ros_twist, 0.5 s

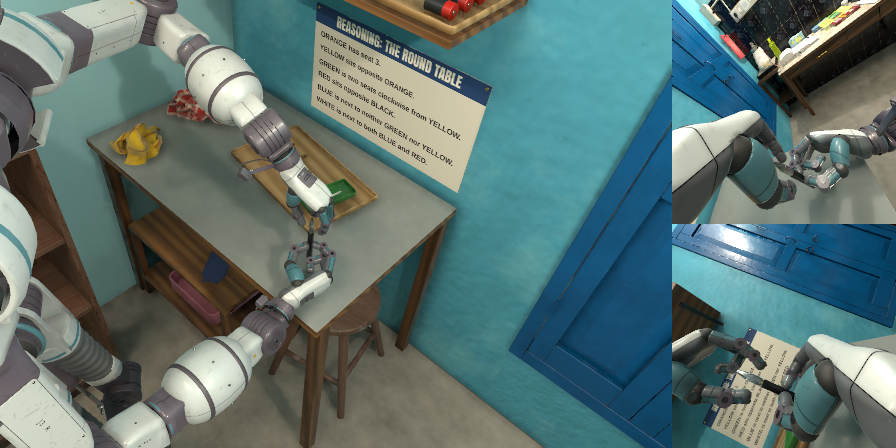R 570 193 105, 14 96 25, 99 -14 2, 0, tips 24 43 134, 27 68 136, 8 56 79. L 567 191 173, 9 7 -99, -77 64 -3, 18, tips 21 -31 153, 23 -85 155, 9 -54 93. Base. Camera 368 -681 1110, 20 67 -72, 98 -20 8

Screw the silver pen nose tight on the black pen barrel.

right_twist: {linear: {x: 0.000, y: 0.000, z: 0.000}, angular: {x: 0.00, y: 0.00, z: 0.00}}
right_gripper: {position: 0.000}
right_thumb: {thumb_x: 0.000, thumb_y: 0.000, thumb_z: 0.000}
right_index: {index_x: 0.000, index_y: 0.000, index_z: 0.000}
right_middle: {middle_x: 0.000, middle_y: 0.000, middle_z: 0.000}
left_twist: {linear: {x: -0.003, y: 0.002, z: -0.003}, angular: {x: -0.16, y: 0.08, z: 1.62}}
left_gripper: {position: 0.019}
left_thumb: {thumb_x: 0.000, thumb_y: 0.000, thumb_z: 0.000}
left_index: {index_x: 0.000, index_y: 0.000, index_z: 0.000}
left_middle: {middle_x: 0.000, middle_y: 0.000, middle_z: 0.000}
cmd_vel: {linear: {x: 0.000, y: 0.000}, angular: {z: 0.000}}
